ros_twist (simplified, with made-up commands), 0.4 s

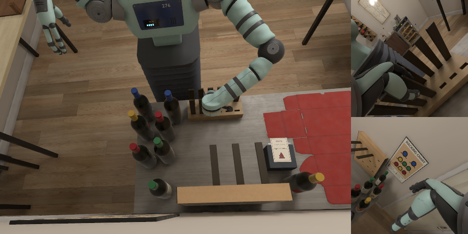R 329 -237 687, 0 0 -100, 100 0 0, 81, tips 13 -10 103, 18 89 104, 3 90 105. L 317 196 170, -1 0 -100, 100 0 -1, 26, tips 13 -20 105, 18 -59 106, 3 -59 105. Base. Camera 797 129 1140, -39 -10 -91, 2 99 -12

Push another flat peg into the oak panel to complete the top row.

right_twist: {linear: {x: 0.000, y: 0.000, z: 0.000}, angular: {x: 0.00, y: 0.00, z: 0.00}}
right_gripper: {position: 0.081}
right_thumb: {thumb_x: 0.000, thumb_y: 0.000, thumb_z: 0.000}
right_index: {index_x: 0.000, index_y: 0.000, index_z: 0.000}
right_middle: {middle_x: 0.000, middle_y: 0.000, middle_z: 0.000}
left_twist: {linear: {x: 0.000, y: 0.000, z: 0.000}, angular: {x: 0.00, y: 0.00, z: 0.00}}
left_gripper: {position: 0.017}
left_thumb: {thumb_x: 0.000, thumb_y: -0.015, thumb_z: 0.000}
left_index: {index_x: 0.000, index_y: 0.015, index_z: 0.000}
left_middle: {middle_x: 0.000, middle_y: 0.013, middle_z: 0.000}
cmd_vel: {linear: {x: 0.000, y: 0.000}, angular: {z: 0.000}}
